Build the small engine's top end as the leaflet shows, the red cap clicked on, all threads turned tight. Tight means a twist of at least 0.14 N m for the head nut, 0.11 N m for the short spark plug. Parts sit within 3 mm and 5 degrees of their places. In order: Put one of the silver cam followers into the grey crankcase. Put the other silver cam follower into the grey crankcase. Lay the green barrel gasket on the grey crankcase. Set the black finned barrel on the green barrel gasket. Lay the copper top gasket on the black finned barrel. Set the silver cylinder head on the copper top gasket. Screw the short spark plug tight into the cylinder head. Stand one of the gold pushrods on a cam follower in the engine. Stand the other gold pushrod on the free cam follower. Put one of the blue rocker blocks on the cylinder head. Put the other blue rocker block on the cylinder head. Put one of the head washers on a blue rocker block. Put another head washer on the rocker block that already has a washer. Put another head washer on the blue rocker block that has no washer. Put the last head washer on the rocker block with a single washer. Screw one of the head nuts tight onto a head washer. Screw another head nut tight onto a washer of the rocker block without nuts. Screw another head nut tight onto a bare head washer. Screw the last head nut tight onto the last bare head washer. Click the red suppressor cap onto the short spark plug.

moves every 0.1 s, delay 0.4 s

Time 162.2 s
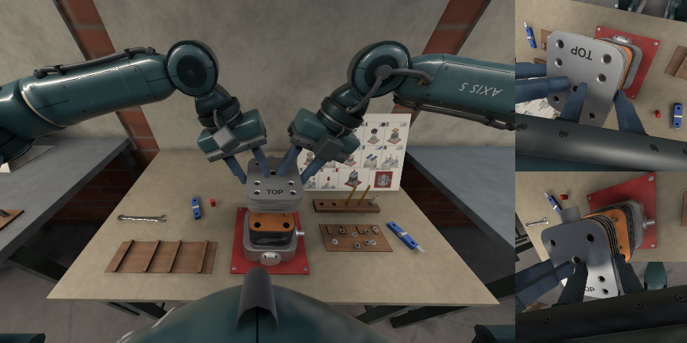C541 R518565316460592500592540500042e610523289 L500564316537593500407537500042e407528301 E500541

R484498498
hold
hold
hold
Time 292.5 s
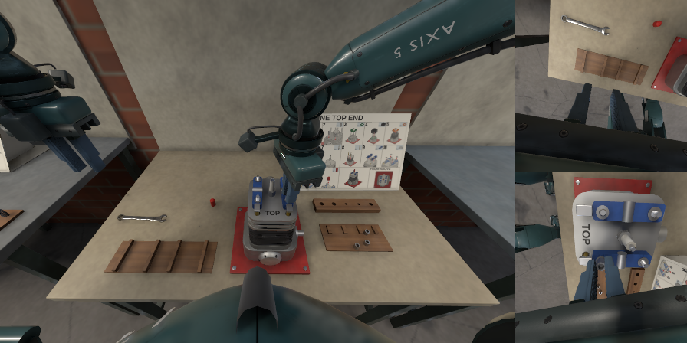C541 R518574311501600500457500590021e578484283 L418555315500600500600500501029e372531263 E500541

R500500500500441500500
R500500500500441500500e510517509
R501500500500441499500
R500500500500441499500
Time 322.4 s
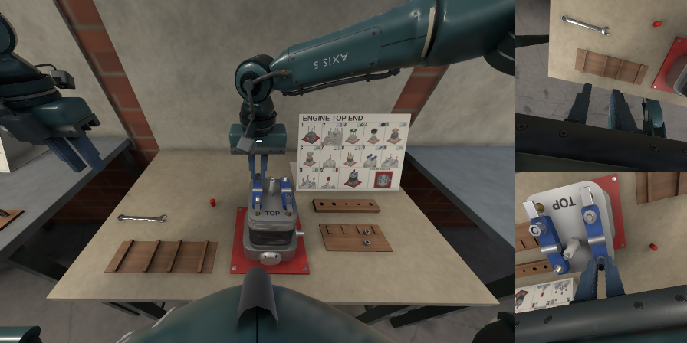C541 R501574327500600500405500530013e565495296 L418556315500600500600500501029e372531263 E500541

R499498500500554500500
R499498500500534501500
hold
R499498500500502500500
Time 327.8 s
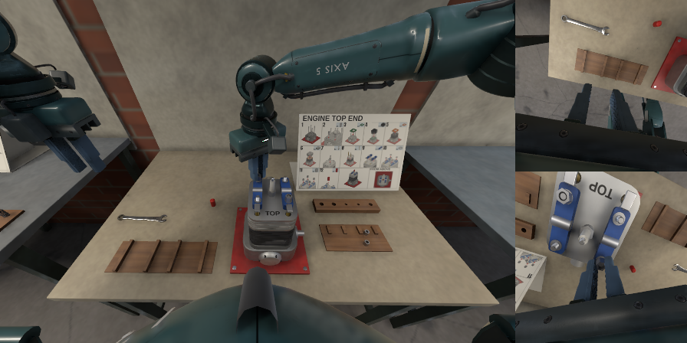C541 R501574327500600500407500463013e569502301 L418556315500600500600500501029e372531263 E500541

R499499500500559501500
R499499500500559501500
R499499500500559501500
R499499500500555501500
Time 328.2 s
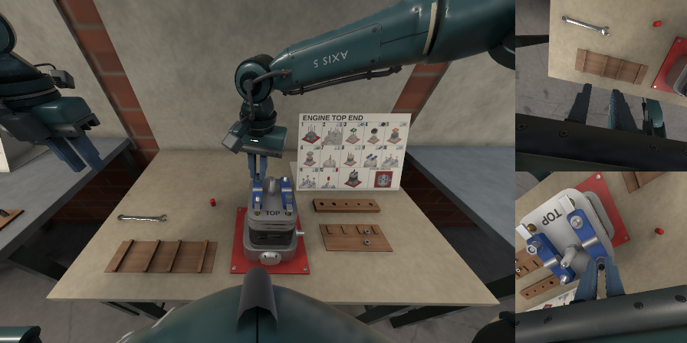C541 R501574327500600500412500548013e565495296 L418555315500600500600500501029e372531263 E500541

R499499500500535500500
R499499500500513500500
hold
hold
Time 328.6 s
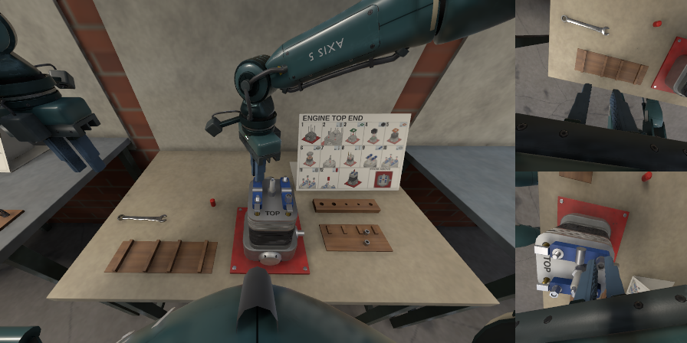C541 R501574327500600500478500598013e560489292 L418556315500600500600500501029e372531263 E500541

R499499500500475500510
R499499500500451500509
R500500500500441500500
R501501500500440499500e512514510
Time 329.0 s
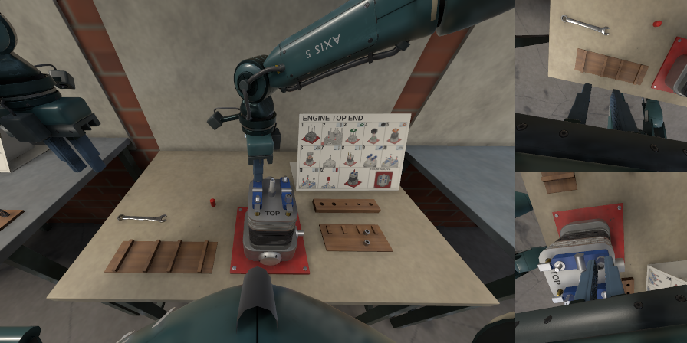C541 R501574327501600500490500599013e559488291 L418556315500600500600500501029e372531263 E500541

R501501500500441499500
R500500500500441499500
R501500501500441500500
R501500500501441500500
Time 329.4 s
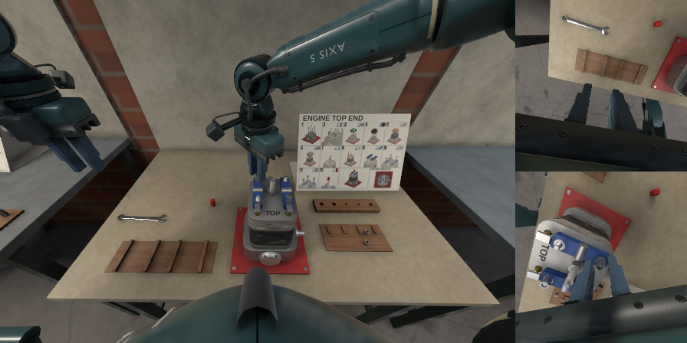C541 R500574327500600500422500563022e564494296 L418556315500600500600500501029e372531263 E500541

R500500500501441500500
R500500500500441499500e505513507
R500501500500441499500
R500501500500441499500
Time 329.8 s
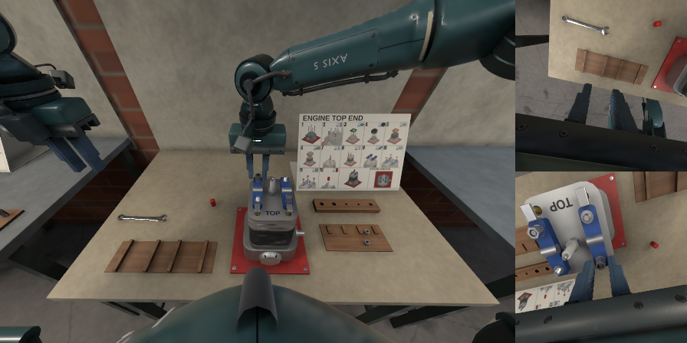C541 R501574327500600500402500481022e569501300 L418556315500600500600500501029e372531263 E500541

R500500500500441499500
R500500500500441500500e504511504
R500500500500441500500
R500500500500441499500
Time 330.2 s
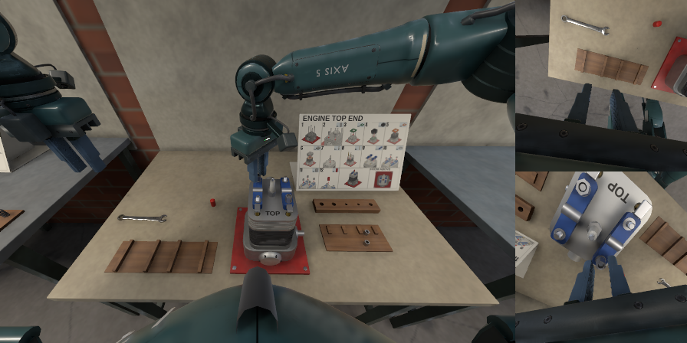C541 R501574327500600500451500413022e571507303 L418556315500600500600500501029e372531263 E500541

R500500500500441499500
R500501500500441500500
R500500500500440500500e502509503
R500500500500440499500
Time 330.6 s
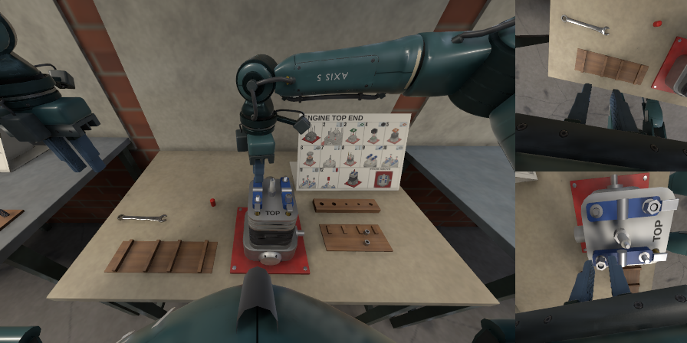C541 R500574327500600500545500411022e572512305 L418556315500600500600500501029e372531263 E500541

R500500500500441499500
R500501500500441500500
R501500500500441500500
R500500500500449499479e500504501
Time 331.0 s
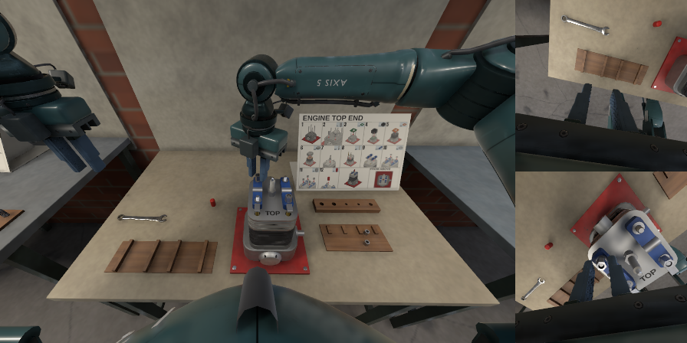C541 R501574327500600500595500467022e573517306 L418556315500600500600500501029e372531263 E500541

R500500500500489499500
R499500500500533500500
R500500500500555501500
R500500500500559501500
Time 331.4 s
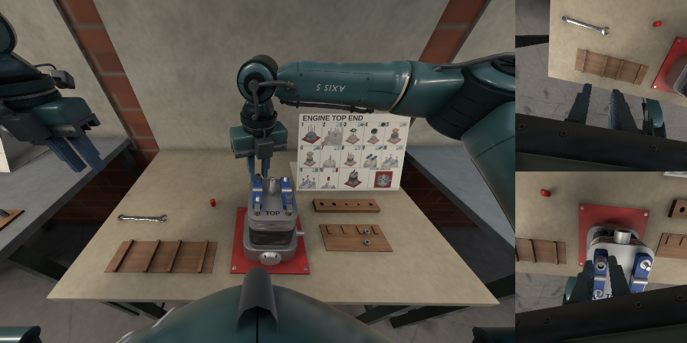C541 R501574327500600500588500547020e573521308 L418556315500600500600500501029e372531263 E500541

R500500500500559500500e499487496
R500500500500559500500
R500500500500560501500
R500500500500560501500
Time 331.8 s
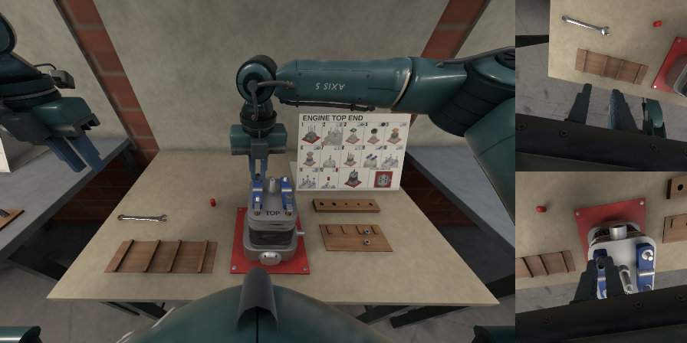C541 R501574327500600500599500486013e573518307 L418556315500600500600500501029e372531263 E500541

R500499500500559501500
R500499500500559500500e497486495
R499499500500559500500
R499499500500559500500
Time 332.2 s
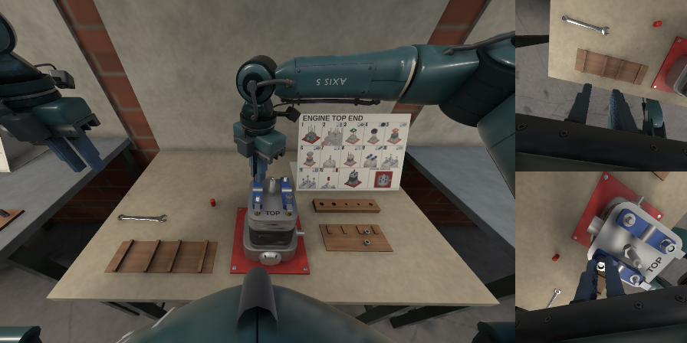C541 R501574327500600500552500415013e573513305 L418556315500600500600500501029e372531263 E500541

R499499500500559501500
R499499500500559501500e496485493
R499499500500559501500
R499499500500559501500
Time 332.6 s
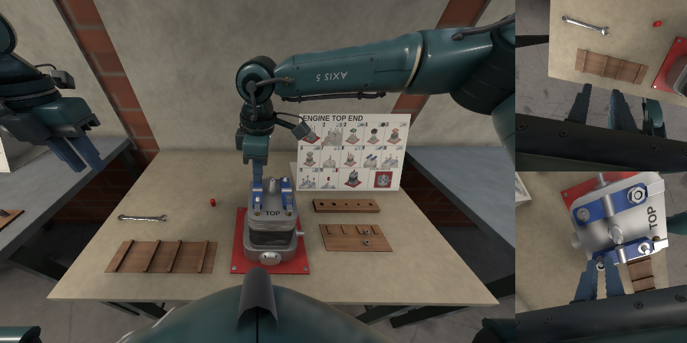C541 R501574327500600500458500409013e571508303 L418556315500600500600500501029e372531263 E500541

R499499500500559501500
R499499500500559500500e491483491
R499499500500559500500
R499499500500559501500
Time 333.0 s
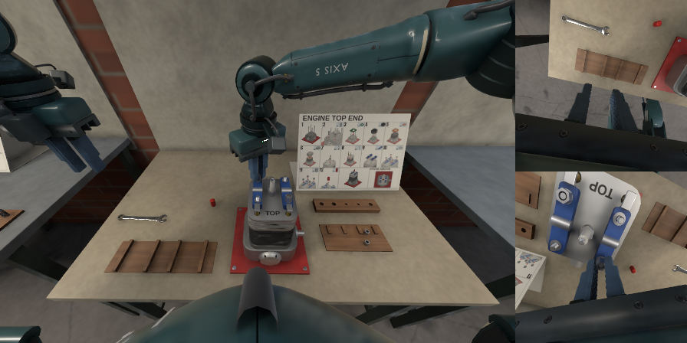C541 R501574327500600500407500463013e569502301 L418556315500600500600500501029e372531263 E500541

R499499500500559501500
R499499500500559501500
R499499500500559500500e485482487
R499499500500555500500
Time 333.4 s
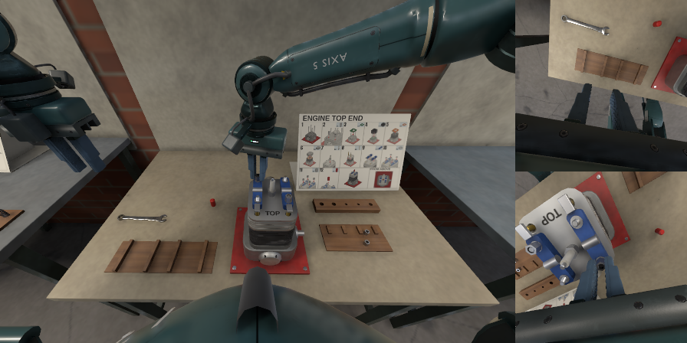C541 R501575327500600500412500547013e566496297 L418556315500600500600500501029e372531263 E500541

R499499500500535501500
R499499500500514501500
hold
hold
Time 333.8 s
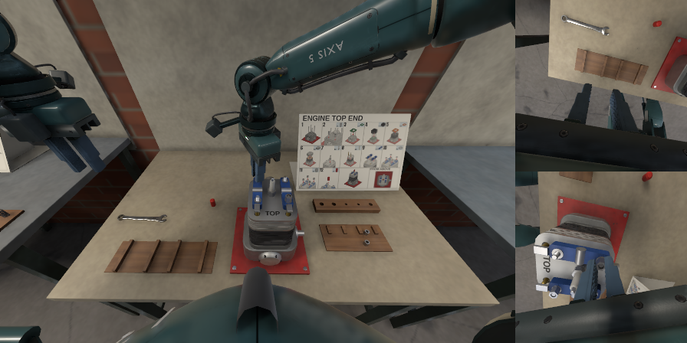C541 R501575327501600500477500597013e560489292 L418556315500600500600500501029e372531263 E500541

R499499500500475500510
R499499500500450499509
R501500500501441499500
R501501500500441500500
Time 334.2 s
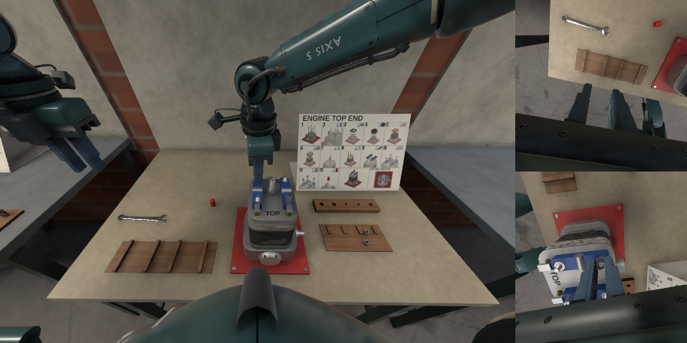C541 R501575327500600500490500600013e559488291 L418556315500600500600500501029e372531263 E500541

R501500500500441499500
R500500500500441499500
R500500500500441499500
R501501500500441500500e507513507
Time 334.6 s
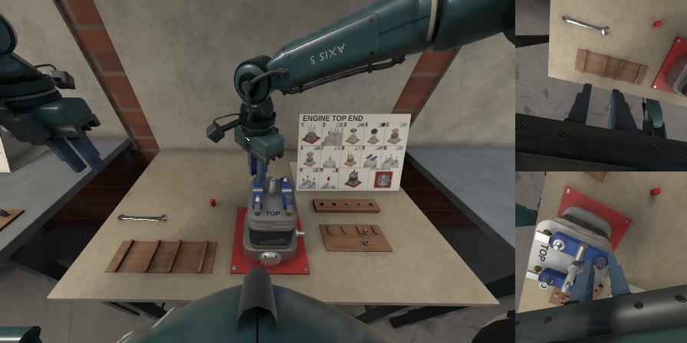C541 R501574327500600500423500563022e565495296 L418556315500600500600500501029e372531263 E500541

R500501500500441500500
R500500500501441499500
R500500500501441499500
R500500500500441500500
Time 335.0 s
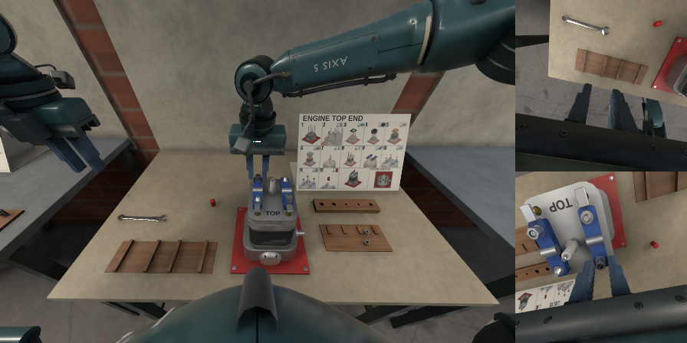C541 R501574327500600500402500482022e569501300 L418556315500600500600500501029e372531263 E500541

R500500500499441500500
R501500500500441499500e503512505
R500501500501440499500
R500500500500440499500
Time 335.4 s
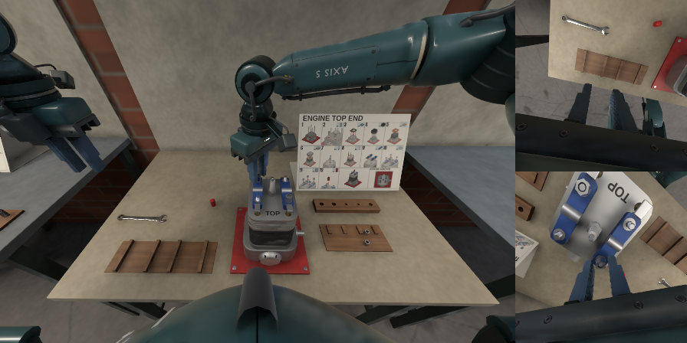C541 R500574327500600500461500408022e571507303 L418556315500600500600500501029e372531263 E500541

R500500500500441499500e502509503
R500500500500441500500
R500501499500441500500
R500501500500441499500
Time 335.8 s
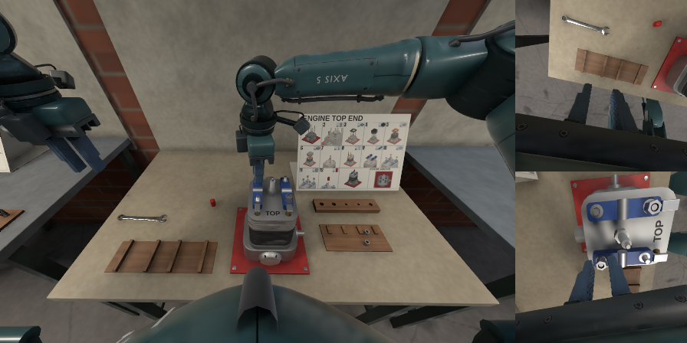C541 R501574327500600500536500407022e572513305 L418556315500600500600500501029e372531263 E500541

R500500500500441499500
R500500500500441499500e500507502
R500500500500441499500
R500500500500448500479
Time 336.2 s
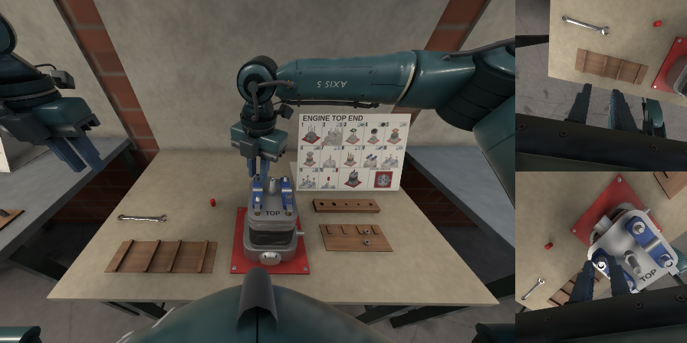C541 R501574327500600500594500467022e573518307 L418556315500600500600500501029e372531263 E500541

R500500500500489500500
R500500500500533500500
R500500500500555500500e499489497
R500500500500559501500
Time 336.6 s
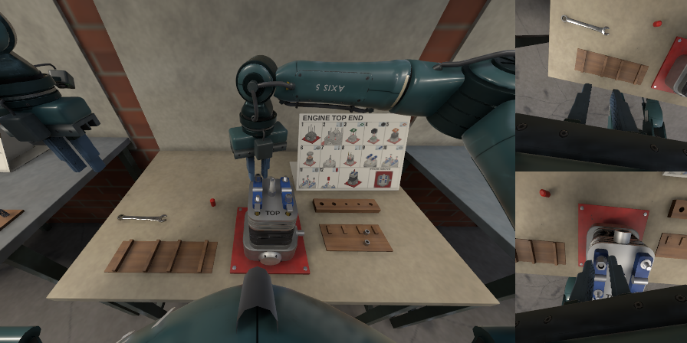C541 R500574327500600500588500548017e573521308 L418555315500600500600500501029e372531263 E500541

R500500500500559501500
R500500500500559501500
R500500500500560500500e498487496
R500500500500560501500
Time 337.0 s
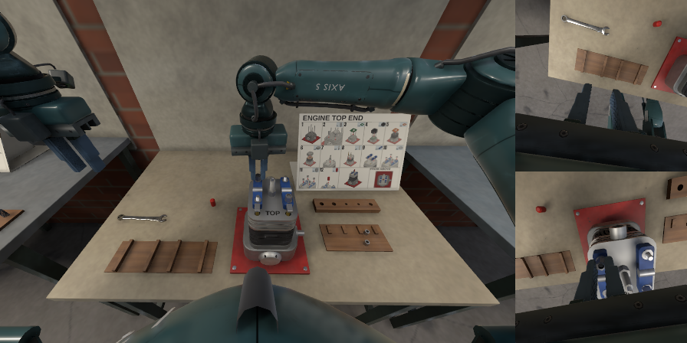C541 R501574327500600500597500475013e573518307 L418555315500600500600500501029e372531263 E500541

R500500500500559501500
R500500500500559501500
R500500500500559501500e496487495
R500500500500559501500
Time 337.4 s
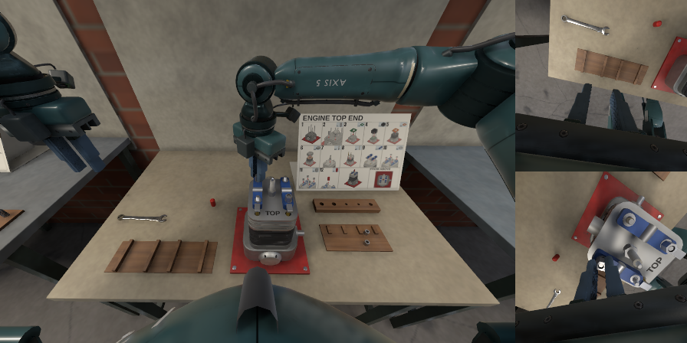C541 R501575327500600500552500415013e573514305 L418556315500600500600500501029e372531263 E500541

R500500500500559500500
R500500500500559500500
R500500500500559501500e494485494
R499500500500559501500
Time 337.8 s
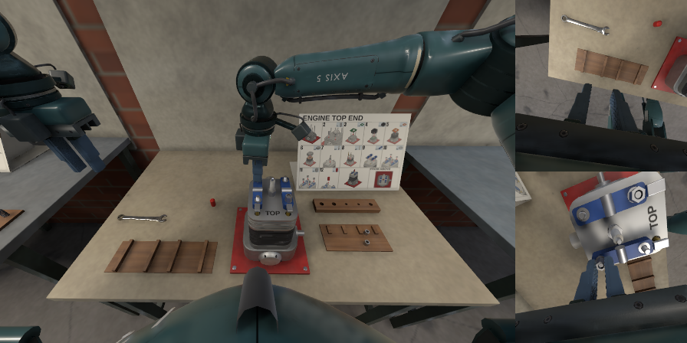C541 R501574327500600500468500405013e572508303 L418556315500600500600500501029e372531263 E500541

R499499500500559501500
R499499500500559501500e492484492
R499499500500559501500
R499499500500559501500
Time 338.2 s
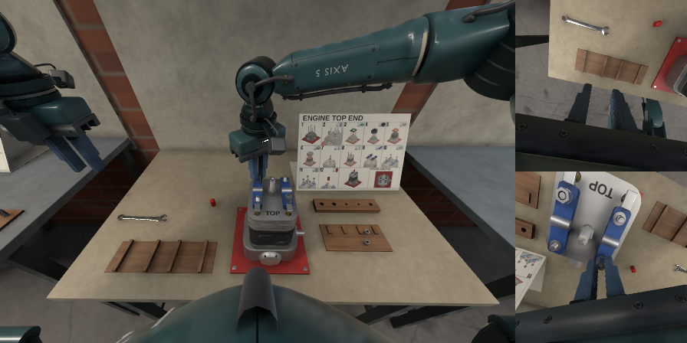C541 R501575327500600500407500463013e569503301 L418556315500600500600500501029e372531263 E500541

R499499500500559501500
R499499500500559501500e488483488
R499499500500559501500
R499499500500555501500
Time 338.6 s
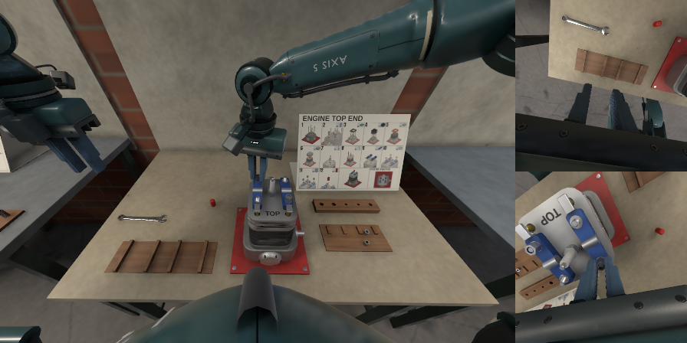C541 R501575327500600500412500547013e566497298 L418556315500600500600500501029e372531263 E500541

R499499500500535501500
R499499500500513500500
hold
hold
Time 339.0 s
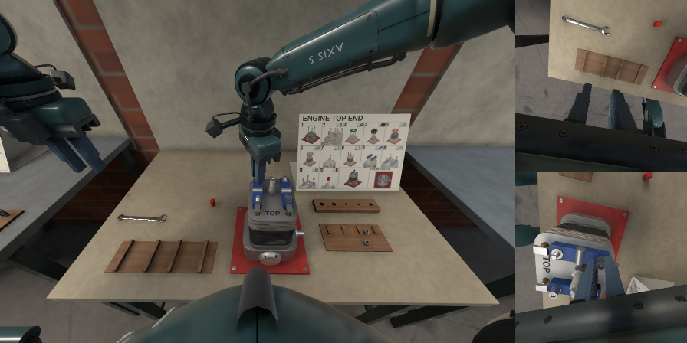C541 R501575327500600500478500597013e561490293 L418556315500600500600500501029e372531263 E500541

R499499500500476500510
R499499500500453500509
R499499500500443500500
R500501500500443500500
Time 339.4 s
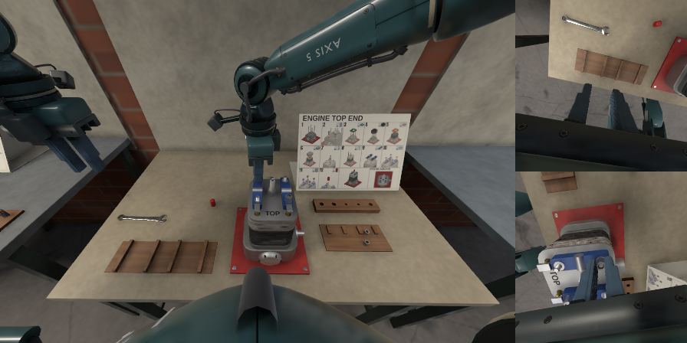C541 R501575327501600500490500599013e560489292 L418556315500600500600500501029e372531263 E500541

R501501500500443500500
R501500500501443499500
R500500500501443499500e507512507
R500500500500444499500
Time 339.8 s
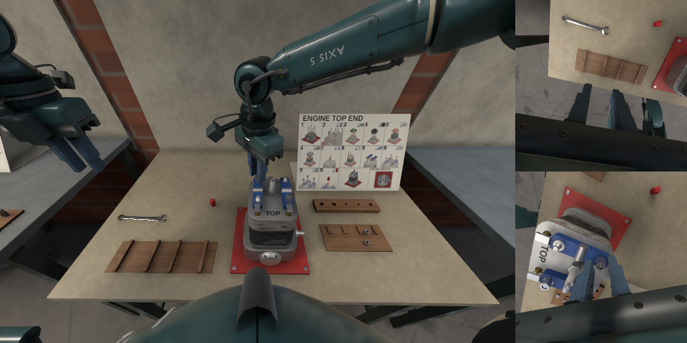C541 R500575327500600500424500566022e565495297 L418556315500600500600500501029e372531263 E500541

R500501500500444499500
R501501500500444500500
R501500500500443500500
R500500500500443499500
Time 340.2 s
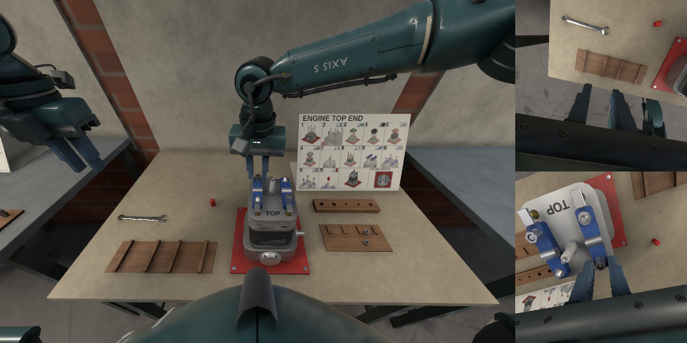C541 R501575327501600500403501478022e568501300 L418556315500600500600500501029e372531263 E500541

R500500500500443499500e502510504
R500500500500443500500
R500500500500443500500
R500501500500444499500
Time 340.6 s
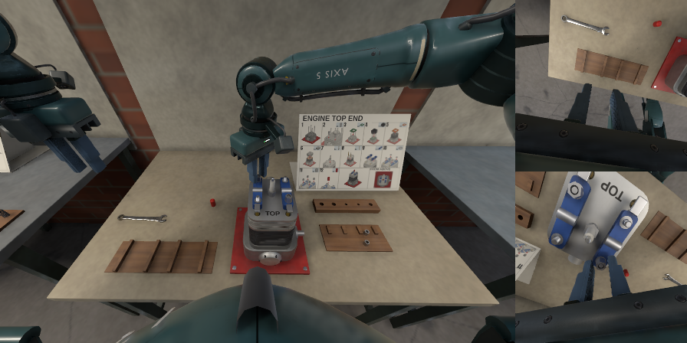C541 R500575327500600500443500418022e571508303 L418556315500600500600500501029e372531263 E500541

R500500501500444499500
R500500500500443500500e502508503
R500500500500443500500
R500500500500451500479
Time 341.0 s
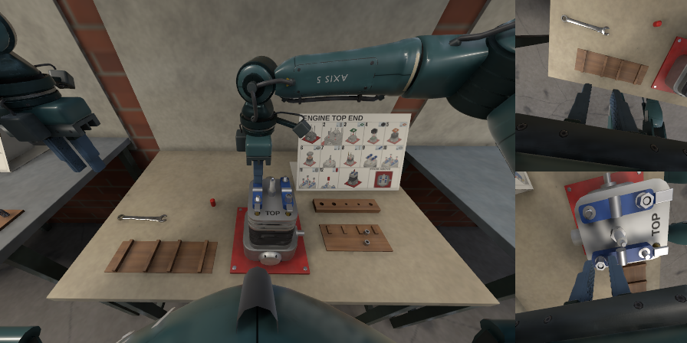C541 R500575327500600500532500405022e572513305 L418556315500600500600500501029e372531263 E500541

R500501500500489500500
R500500500500529500500
R500500500500550500500
R500500500500554500500e498488496
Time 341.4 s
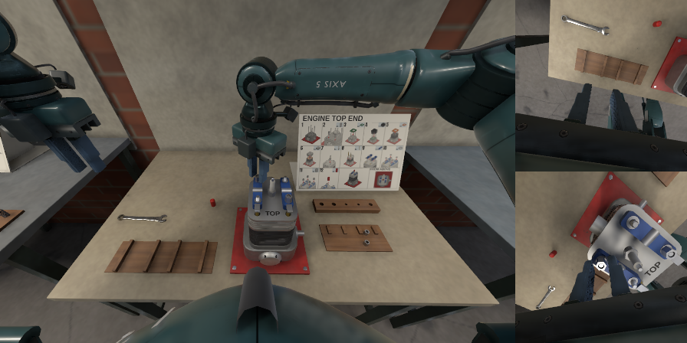C541 R500575327500600500585500448018e573517307 L418556315500600500600500501029e372531263 E500541

R500500500500554500500
R500500500500555501500
R499500500500555501500
R499500500500554501500e496487495
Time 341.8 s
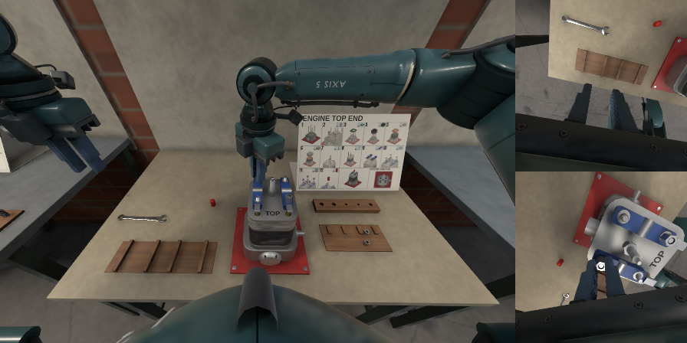C541 R501575327500600500534500406013e573514306 L418556315500600500600500501029e372531263 E500541

R499500500500554500500
R499500500500554500500
R499500500500554501500
R499500500500554501500e495485493
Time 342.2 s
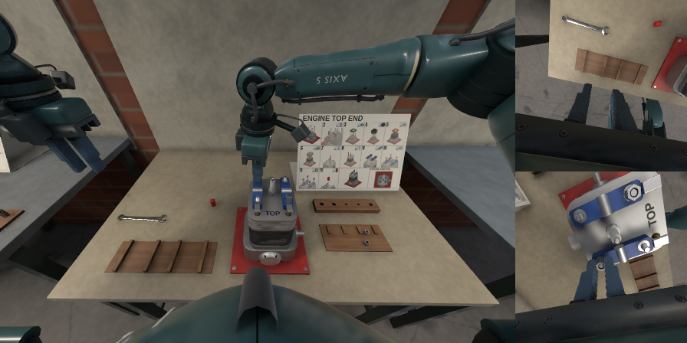C541 R501575327500600500465500406013e571509304 L418556315500600500600500501029e372531263 E500541

R499500500500554501500
R499500500500554500500
R499499500500554500500
R499499500500554501500
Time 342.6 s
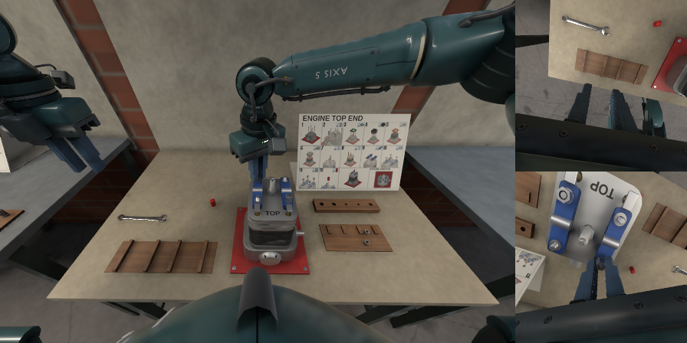C541 R501575327500600500408500460013e570504301 L418556315500600500600500501029e372531263 E500541

R499499500500554501500
R499499500500554501500e489484490
R499499500500549500500
R499499500500542500500
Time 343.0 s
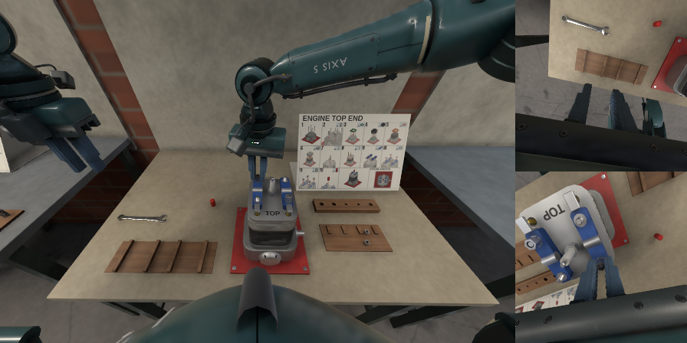C541 R501575327500600500407500537013e567498298 L418556315500600500600500501029e372531263 E500541

R499499500500531501500
R500499501500521501500
R500499501500515500500
R500499500500514500500
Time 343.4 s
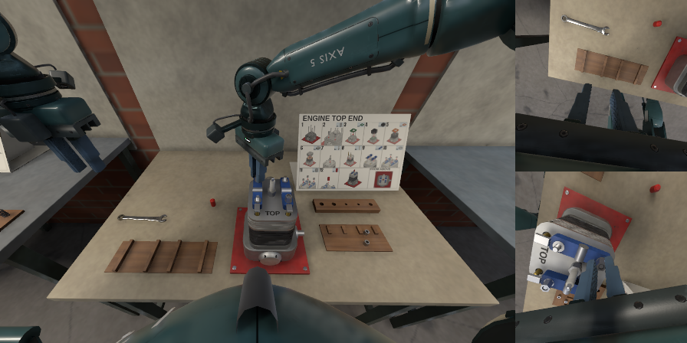C541 R501575327500600500454500589014e563492295 L418556315500600500600500501029e372531263 E500541

R500499500500514500500
R500499500500512500500
R500499500500507500500
hold
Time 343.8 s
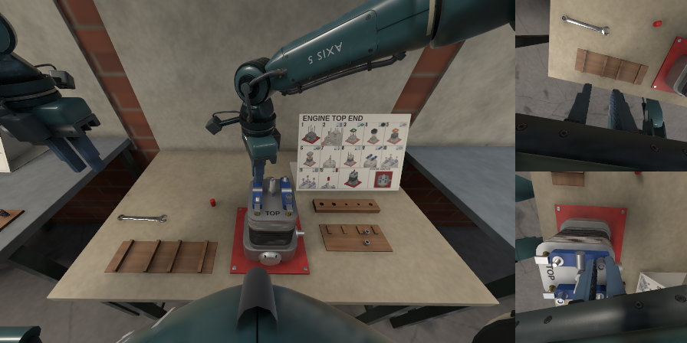C541 R500575327500600500479500598014e561491293 L418556315500600500600500501029e372531263 E500541

R500500500500501500500
hold
hold
R500500500500514500500
